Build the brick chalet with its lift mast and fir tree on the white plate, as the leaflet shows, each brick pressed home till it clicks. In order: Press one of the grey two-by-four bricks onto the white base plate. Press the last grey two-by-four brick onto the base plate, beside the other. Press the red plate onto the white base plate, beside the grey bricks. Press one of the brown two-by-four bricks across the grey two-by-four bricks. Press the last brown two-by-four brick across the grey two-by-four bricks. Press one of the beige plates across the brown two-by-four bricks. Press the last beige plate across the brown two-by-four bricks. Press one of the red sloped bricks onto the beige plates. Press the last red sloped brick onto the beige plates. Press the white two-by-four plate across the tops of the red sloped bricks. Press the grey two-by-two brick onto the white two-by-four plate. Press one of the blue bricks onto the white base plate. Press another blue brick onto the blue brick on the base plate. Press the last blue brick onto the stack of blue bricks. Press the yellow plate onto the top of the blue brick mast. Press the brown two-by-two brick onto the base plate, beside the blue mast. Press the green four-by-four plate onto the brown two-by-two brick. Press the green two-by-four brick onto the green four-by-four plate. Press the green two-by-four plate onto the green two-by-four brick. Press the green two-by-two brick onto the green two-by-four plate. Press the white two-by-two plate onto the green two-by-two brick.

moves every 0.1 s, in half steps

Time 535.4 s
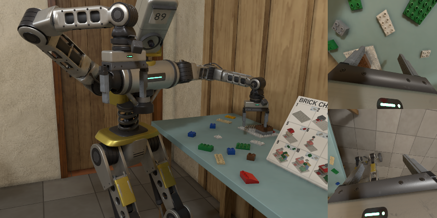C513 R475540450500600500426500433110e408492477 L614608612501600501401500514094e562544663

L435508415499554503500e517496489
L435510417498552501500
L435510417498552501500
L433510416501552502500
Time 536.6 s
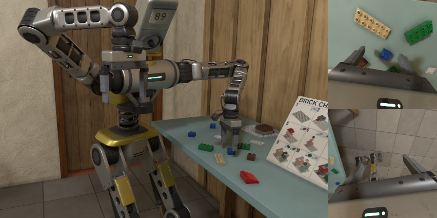C513 R475540450500600500426500433110e408492477 L570614557500600501479499598094e593536623

L445512431500542500500
L455512442498534501500
L471508462498524501500
L483504477498514501500
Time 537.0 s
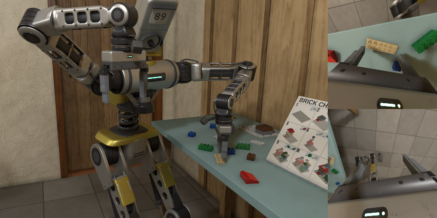C513 R475540450500600500426500433110e408492477 L561616546500600501502499600094e597537604

L492502490498508501500
L499502498500502500500
hold
L500500500
hold
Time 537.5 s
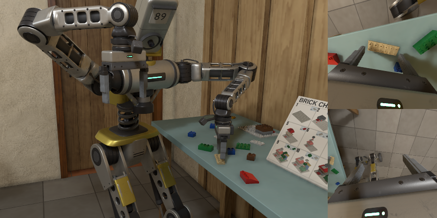C513 R475540450500600500426500433110e408492477 L561616545500600501504499600094e597537602

hold
L498508501
L497516503498498501500
L497522503
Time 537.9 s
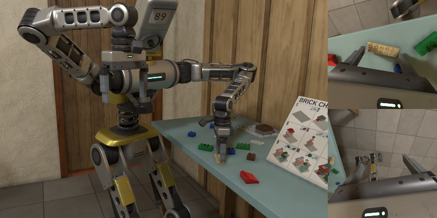C513 R475540450500600500426500433110e408492477 L560619545500600500504500600094e597538602

L497524503500498500500
L498518501
L500510500500500500460
L498506501500500500460
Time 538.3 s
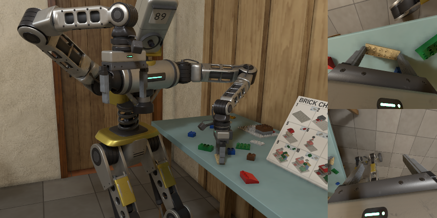C513 R475540450500600500426500433110e408492477 L560622545500600500503500600089e597540601

L498502501500500500460
L500502500500500500490
L500500500500500500490e502492499
L501484502500502500490
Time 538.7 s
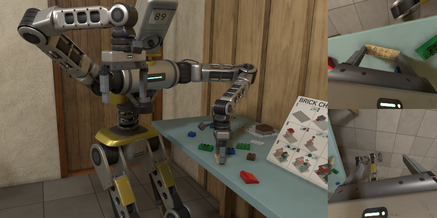C513 R475540450500600500426500433110e408492477 L560622546500600500503500600089e597539601

L505464509500506500500
L526454529500524500500
L547454553500546500500
L562466569500560500500
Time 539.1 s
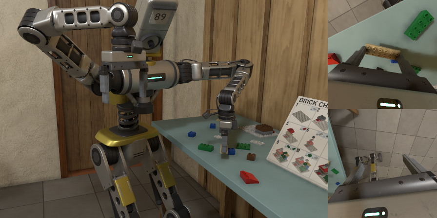C513 R475540450500600500426500433110e408492477 L567612554500600500527500596089e596535613

L566480576500566500500
L566488576500568500500
L567490578502568499500
L567490578502568499500
